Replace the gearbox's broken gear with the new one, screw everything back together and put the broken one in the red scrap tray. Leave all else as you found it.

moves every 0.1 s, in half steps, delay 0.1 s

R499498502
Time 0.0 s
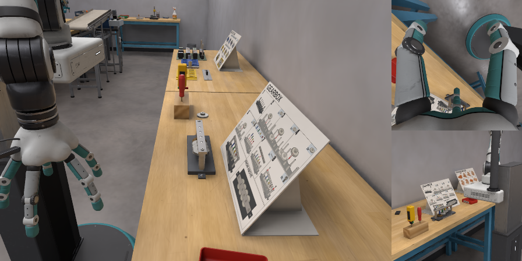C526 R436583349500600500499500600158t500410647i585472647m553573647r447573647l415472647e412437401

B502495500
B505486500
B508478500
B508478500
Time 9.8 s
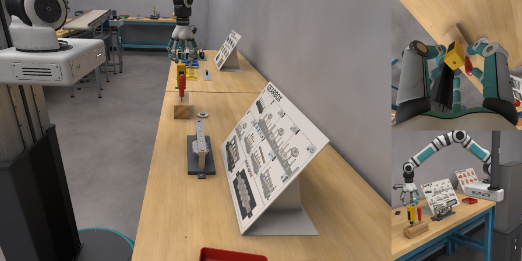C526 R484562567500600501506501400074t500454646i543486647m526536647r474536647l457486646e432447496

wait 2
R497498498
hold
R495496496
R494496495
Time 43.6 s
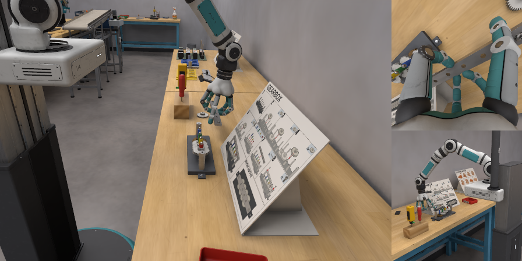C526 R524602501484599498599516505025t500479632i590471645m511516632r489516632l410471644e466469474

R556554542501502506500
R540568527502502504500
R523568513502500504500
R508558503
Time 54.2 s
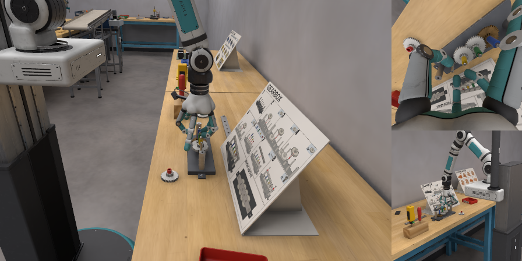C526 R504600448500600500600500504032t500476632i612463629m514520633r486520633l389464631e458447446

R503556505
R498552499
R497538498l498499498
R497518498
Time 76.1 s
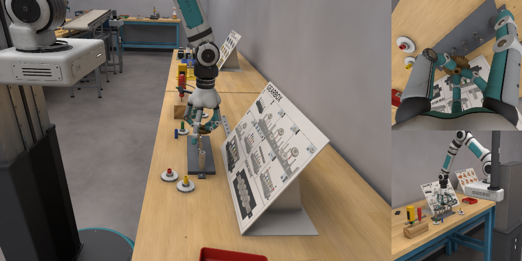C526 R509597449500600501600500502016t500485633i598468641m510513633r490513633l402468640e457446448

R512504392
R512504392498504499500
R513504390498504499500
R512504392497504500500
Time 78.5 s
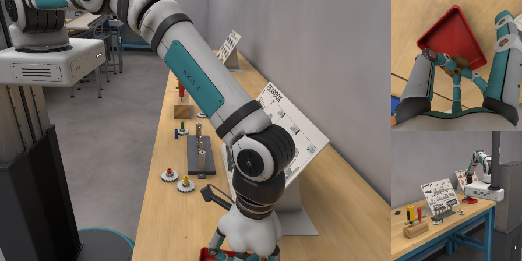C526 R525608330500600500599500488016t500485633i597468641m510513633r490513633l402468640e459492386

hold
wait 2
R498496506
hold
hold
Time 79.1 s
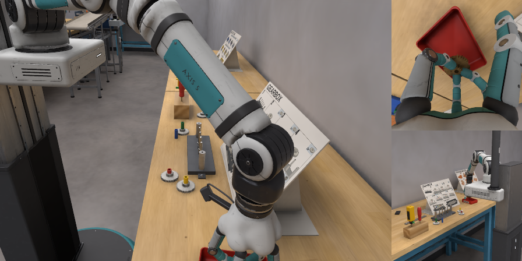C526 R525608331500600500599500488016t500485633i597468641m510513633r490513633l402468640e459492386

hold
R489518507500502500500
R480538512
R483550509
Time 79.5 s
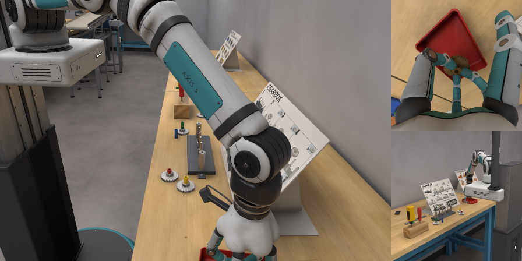C526 R524611331500600500599500487016t500485633i597468641m510513633r490513633l402468640e459492386

R492548504
R498538503
R499524502
R498510503
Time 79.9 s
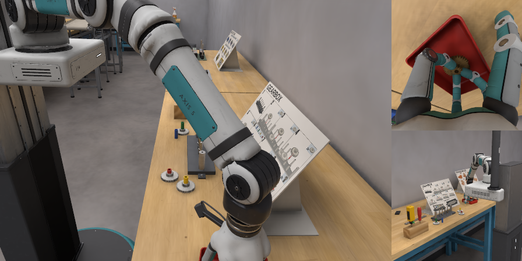C526 R523621332500600501599500487016t500485633i597468641m510513633r490513633l402468640e459498386

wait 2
R499498502
Rt500502499i501500500m498499499r501498499
Rt500501500i501500500m499500500r500499500
Rt500499500i499500500m501500500r500501500
Ri499500500m501501500
Rt500499500r499501500
Rt500499500m501501500r499501500
R499494502t500496500m502503500r498503500
R499474502t500492500i505498497m504506500r495506500l495498497
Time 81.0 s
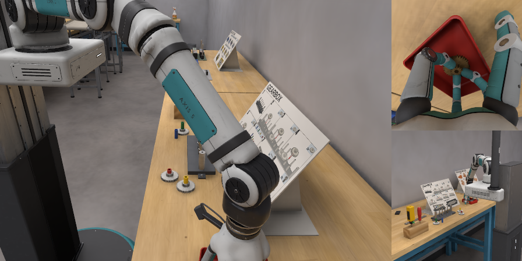C526 R523622332500600500599500487018t500483633i596468641m510513633r490514633l402468640e459500386

R498450506t500492500i509497494m504506500r495506500l491497494
R493436525500492500500t500495500i510497493r497504500l490497493
R489438550500482500500t500499500i509497494l491497493
R485454580500474500500i507498495l493498494
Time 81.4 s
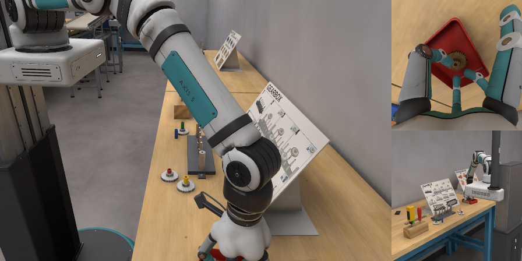C526 R522613334500600500599500489033t500475633i604466636m514519633r485520633l395466635e459490387

R480472602499468502500i505499496
R477484612499464502500i503499497
R479486613502462501500
R477488612502460501500i504499497
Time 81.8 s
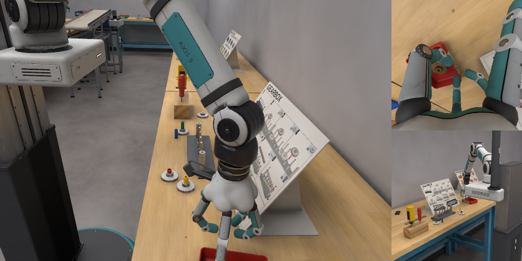C526 R519607354500600499599500512034t500475633i610464632m515520633r485520633l388464630e459472396

R478488611502458501500
R478488611502456501500i502500498
R477486612502454501500i501500499
R477486612500452500500
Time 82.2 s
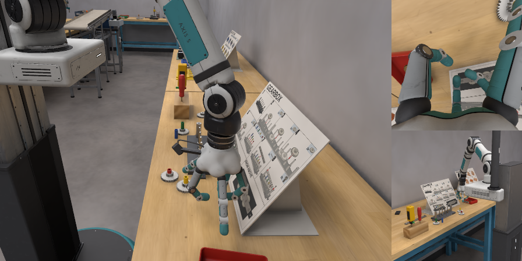C526 R514604381499600499589501546034t500475633i613464629m515520633r485520633l388464629e459459410

R478488611501450498500
R478488611503450500500
R478488611502450501500
R478488611502448501500
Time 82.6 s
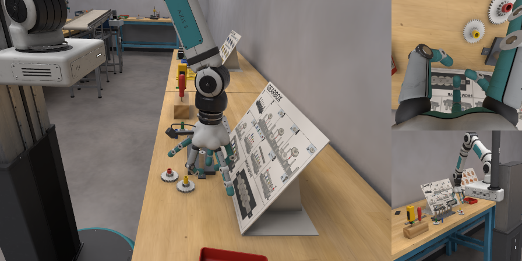C526 R510602402500600499569500572034t500475633i613464629m515520633r485520633l388464629e459453420

R478488611502446501500
R480488609500446500500
R480488609501446498500
R477488609503446500500
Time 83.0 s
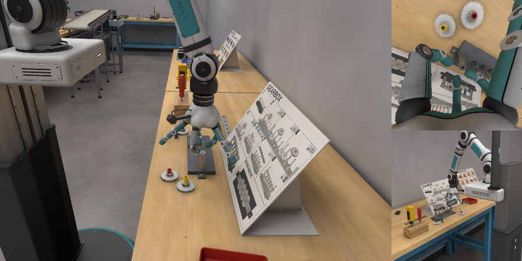C526 R506600426500600499535501594034t500475633i613464629m515520633r485520633l388464629e457447434

R480488609502446501500
R480488609502446501500
R484488610502446501500
R487488610503446500500
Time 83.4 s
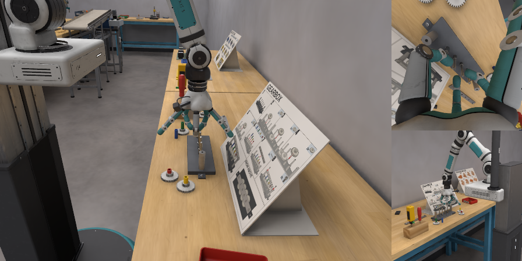C526 R501597450500600499495501600034t500475633i613464629m515520633r485520633l388464629e455444447

R491488611503446500500
R495488609503446500500
R500488610500448500500
R502488609500448500500
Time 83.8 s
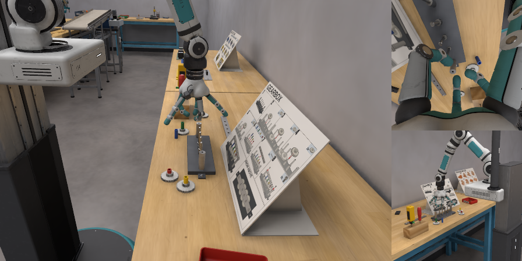C526 R500595475500600499456501590034t500475633i613464629m515520633r485520633l388464629e452443461

R507488610503448500500
R514488608503450500500
R518488606502452501500
R520488606502454501500
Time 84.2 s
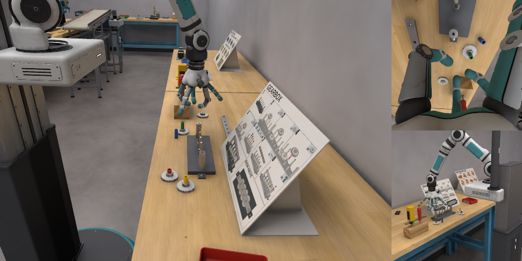C526 R502593499501600499425501566034t500475633i613464629m515520633r485520633l388464629e450446473

R525488607503454500500
R526488608501456498500
R526492605501458498500
R525510600503460500500
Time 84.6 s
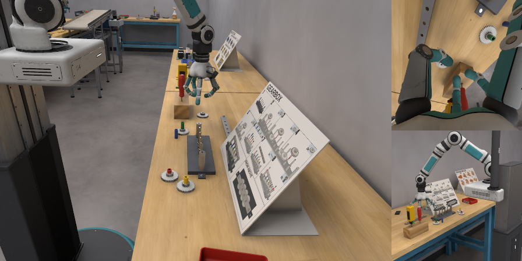C526 R508591526500600499406501533034t500475633i613464629m515520633r485520633l388464629e450455486

R523534590502462501500
R516566567500466500500
R509590540501468498500
R503586515503474500500
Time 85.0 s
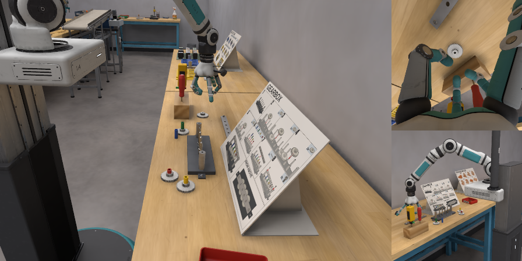C526 R512598542500600499400500508034t500475633i613464629m515520633r485520633l388464629e453467494

R500564503503484500500
R500534497502492497500
R497510498
hold
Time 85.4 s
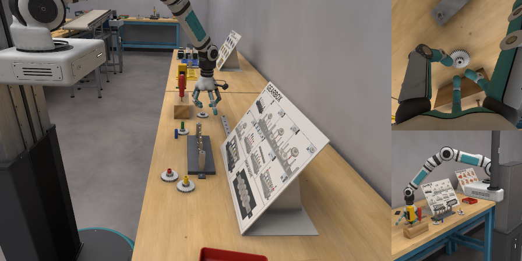C526 R513613545500600500400500494034t500475633i613464629m515520633r485520633l388464629e457479497

hold
hold
hold
R499498494
R498496493
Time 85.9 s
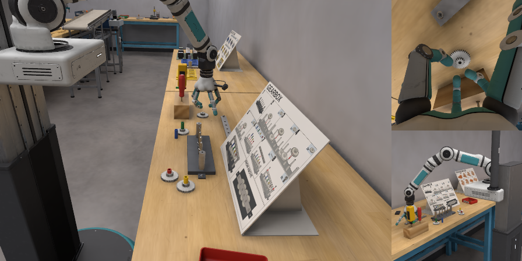C526 R513613545501600500400501494034t500475633i613464629m515520633r485520633l388464629e456478497

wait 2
R498498499
hold
R497506498
R494524495499502502500
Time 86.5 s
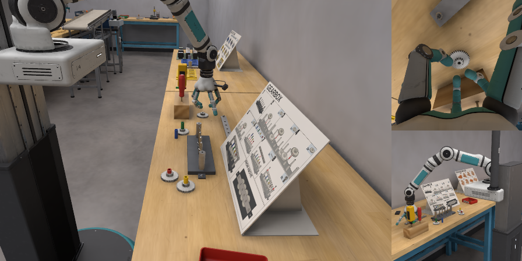C526 R513613544501600500400501494034t500475633i613464629m515520633r485520633l388464629e457478497

R494534495
R495532496
R497524498
R497520498
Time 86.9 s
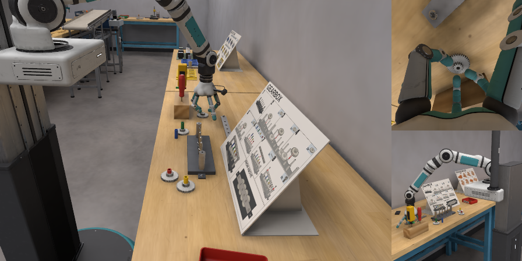C526 R512619544500600499400500495034t500475633i613464629m515520633r485520633l388464629e458483498

R498512499
hold
R498498499
hold
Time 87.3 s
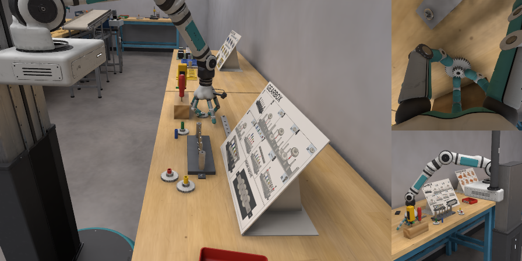C526 R512623544500600500400500495034t500475633i613464629m515520633r485520633l388464629e458486498

hold
Rt500504500m498497500r502497500
Rt500505500m497496500r503496500
Rt500505500m497496500r503496500
Rt500505500m497496500r503496500
Rt500505500m497496500r503496500
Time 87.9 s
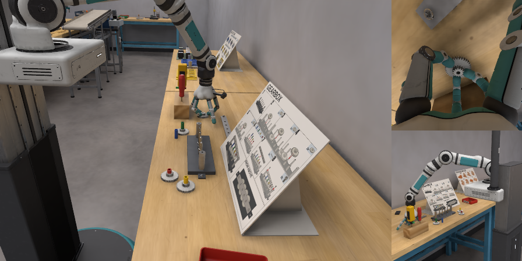C526 R512623544500600500400500495026t500480633i613464629m513517633r487517633l388464629e458486498

Rt500505500m497496500r503496500
Rt500505500m496496500r503496500
Rt500501499m499499499r501499499
Rt500502497i497501503m498498497r502498497l503501503
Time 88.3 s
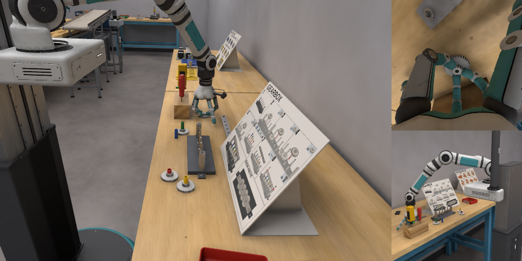C526 R512622544500600500400500495017t500485634i613464629m510514634r490514634l388464629e458485498

Rt500503496i494502505m498497496r502497496l506502505
R498488499t500504497
R498472499i494502505m498497498r502497498l506502505
R500454490500508500500i494502505l506502505
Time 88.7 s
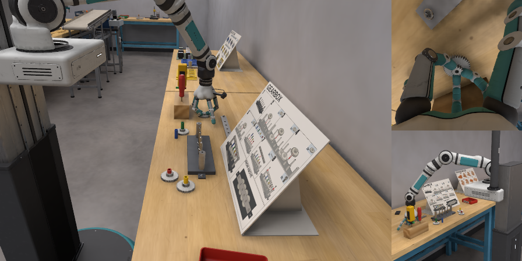C526 R512622544500600500400500495016t500485632i608465633m510513632r490513632l392465633e458485498

R503444480500524500500i494502505l506502504
R512446463500544500500i494502504l506502504
R519460441500564500500i494502504l507502504
R521472429500574500500l507502504
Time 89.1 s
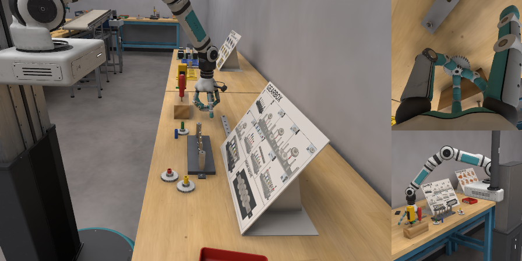C526 R513612540500600500401500513016t500485632i601467639m510513632r490513632l399468639e457476495

R518480430500576500500i495501503
R510482433500576500500
R503484436500576500500
R499484438500578500500
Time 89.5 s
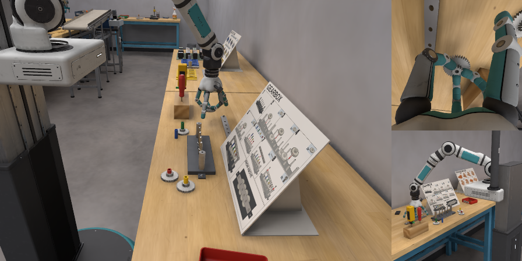C526 R517607525500600500423500564016t500485632i596469642m510513632r490513632l406469642e459469487

R496486438499578502500
R493486441499576502500
R491486441498576499500
R488486442498576499500
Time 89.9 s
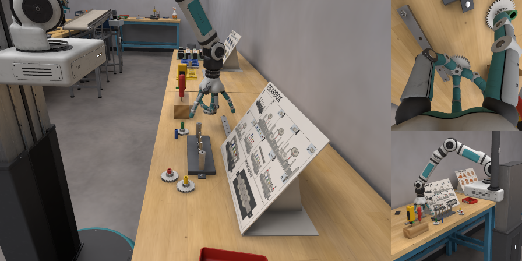C526 R517604511500600500478500598016t500485632i595469642m510513632r490513632l406470642e460462479

R487484443500576500500
R485486442500576500500
R483486441499576502500
R483484441499578502500
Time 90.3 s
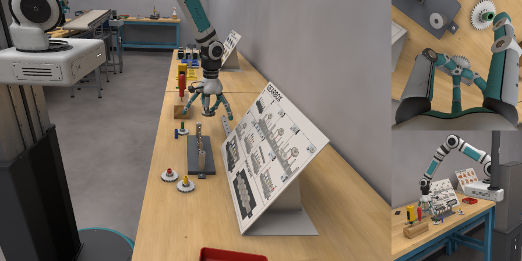C526 R514602500500600500528500596016t500485632i595469642m510513632r490513632l406470642e459457474

R482484439500578500500
R481486437498576499500
R481486434498576499500
R479486430500576500500
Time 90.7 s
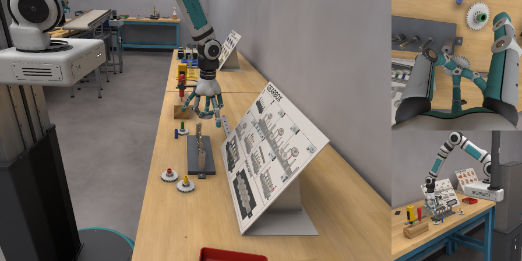C526 R511599487500600500576500565016t500485632i595469642m510513632r490513632l406470642e458452467

R477490426500574500500
R478502434499564502500
R486514453500546500500
R493518474500526500500
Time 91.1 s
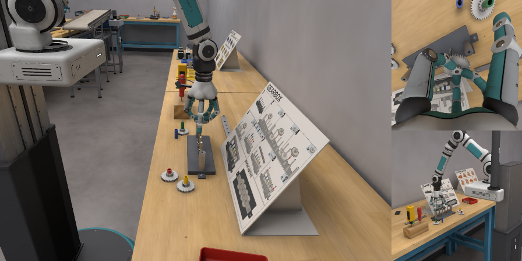C526 R507598472500600500599500517016t500485632i595469642m510513632r490513632l406470642e456448459

R496510489498512499500
hold
hold
hold
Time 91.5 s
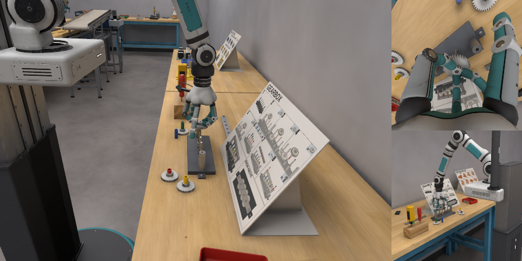C526 R506601469500600499600500504016t500485632i595469642m510513632r490513632l406470642e458449458

R496502499i499501500r503498499
R496506499
R496508499
R498508499
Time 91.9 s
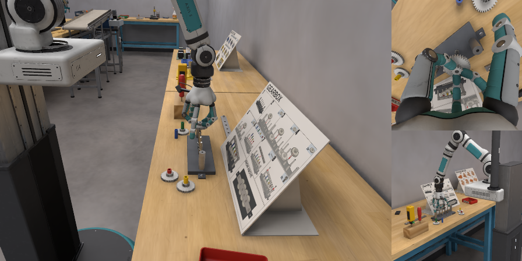C526 R506602469500600499600500504016t500485632i594470643m510513632r490513633l406470642e458449458

hold
hold
hold
R497520498
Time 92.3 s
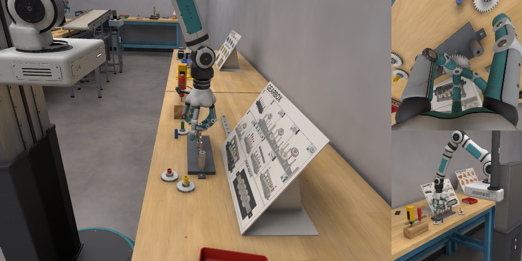C526 R506603469500600499600500504016t500485632i594470643m510513633r490513633l406470642e459450459

R497542498
R498554499
R498554499
R498544499
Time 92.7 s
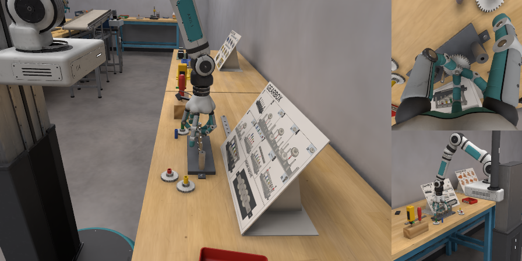C526 R506610469500600499600500504016t500485632i594470643m510513633r491513633l406470642e463456460

R498530499
R497514498
Rm499496498r503497497
hold
